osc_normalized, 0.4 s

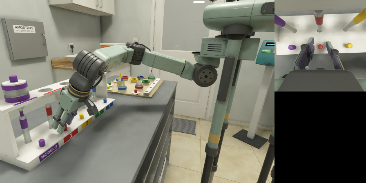R 519 588 56, 49 15 -86, 26 -97 -2, 38. Base. Camera 22 837 343, 56 -77 -32, -80 -59 2

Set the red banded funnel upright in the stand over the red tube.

[0.000, 0.000, -0.001, 0.000, -0.003, 0.000, -0.16, 0.000, 0.000, 0.000]
